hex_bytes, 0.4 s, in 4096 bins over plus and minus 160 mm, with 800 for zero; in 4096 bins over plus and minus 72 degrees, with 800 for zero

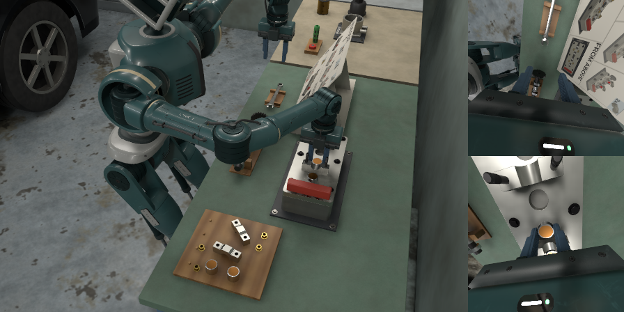R 243 883 983, 0 100 0, 95 0 -32, 29. L 135 743 1344, 0 100 0, 95 0 -31, 52. Base. Camera 1823, 0 66 75, 100 0 0

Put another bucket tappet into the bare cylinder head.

8018068028047FE800A1C800800800800800800880800800800
